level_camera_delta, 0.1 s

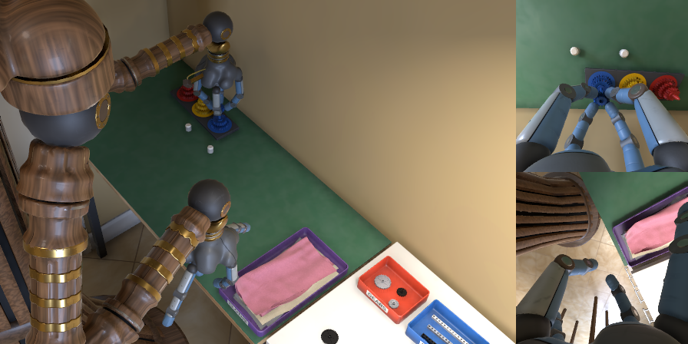R -73 1323 848, -3 100 4, 83 5 -55, 28, tips 0 -24 179, 146 0 157, 0 24 179, -146 0 158. L -76 1423 1507, 0 100 0, -100 0 7, 26, tips 0 22 179, 24 0 178, 0 -24 179, -22 0 179. Base. Camera 2297, 2 75 66, 100 -3 0

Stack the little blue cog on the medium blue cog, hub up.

Rt500500500i500500500m500500500r500500500 L500505501500500500485t500493497i493500496m500510495r510500495 B500500500
